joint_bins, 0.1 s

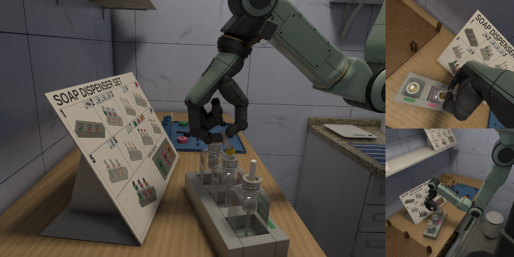R joints -37 9 115 -4 -108 12, 428 272 171, -33 -14 -93, 86 37 -36, 0, tips 23 41 128, 25 66 131, 8 53 80, -13 50 71. Torso joints 755. Base. Camera 295 766 341, 36 -89 -28, -92 -39 4

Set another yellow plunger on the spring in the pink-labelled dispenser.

129 127 128 129 129 128 0 128 128 128 128 128 128 128 128 128 128 128 128 128 128 128 128
